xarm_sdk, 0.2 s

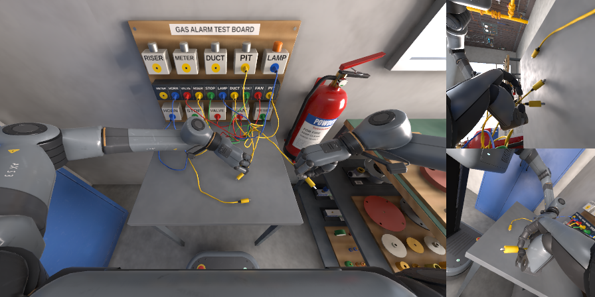R 360 -250 871, -8 16 -98, 1 99 16, 0, tips 17 38 107, 24 52 109, 6 44 70, -13 41 63. L 453 -76 816, 35 -59 -73, 79 61 -11, 9, tips 17 -28 108, 26 -64 109, 6 -44 75, -13 -40 67. Base. Head 0 50. Camera 128 0 1281, 65 0 -76, 0 -100 0
right.set_servo_cartesian([360.3, -250.1, 870.9, 170.6, -4.5, -179.8])
right.set_gripper_position(0)
right.move_thumb(16.5, 37.5, 107.4)
right.move_index(24.4, 52.5, 109.1)
right.move_middle(5.6, 43.9, 70.2)
right.move_ring(-13.2, 40.8, 62.9)
left.set_servo_cartesian([453.4, -76.5, 816.0, -171.7, 42.4, 133.2])
left.set_gripper_position(81)
left.move_thumb(16.8, -28.4, 108.0)
left.move_index(25.5, -64.2, 109.0)
left.move_middle(5.6, -43.8, 74.7)
left.move_ring(-13.1, -39.9, 66.5)
base.move(0.0, 0.0, 0.0)
head.move(-0.1, 49.8)

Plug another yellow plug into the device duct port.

right.set_servo_cartesian([360.3, -250.0, 870.9, 170.6, -4.4, -179.8])
right.set_gripper_position(2)
right.move_thumb(17.5, 40.7, 106.3)
right.move_index(24.4, 49.1, 106.9)
right.move_middle(5.6, 43.9, 69.8)
right.move_ring(-13.2, 40.8, 63.0)
left.set_servo_cartesian([458.2, -84.2, 806.0, -171.7, 43.5, 132.9])
left.set_gripper_position(69)
left.move_thumb(16.8, -29.4, 108.0)
left.move_index(25.5, -63.2, 109.0)
left.move_middle(5.6, -43.7, 74.0)
left.move_ring(-13.4, -39.7, 65.8)
